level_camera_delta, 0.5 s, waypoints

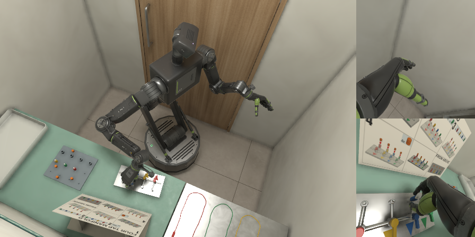R -215 1482 431, -1 100 1, -73 0 -69, 13, tips 16 27 124, 17 65 125, 6 44 65, -10 41 59, -22 41 53. L 577 1360 851, 34 49 -80, -90 -9 -43, 96, tips 15 12 123, 21 -106 124, 4 -106 125, -13 -107 122, -28 -104 102. Base. Camera 1542, 3 86 50, 100 -3 0

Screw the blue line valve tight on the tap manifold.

R499499501500394499501t499499501i499501500m500499509r500499507l500499505 L499499501500500500500 B500500500
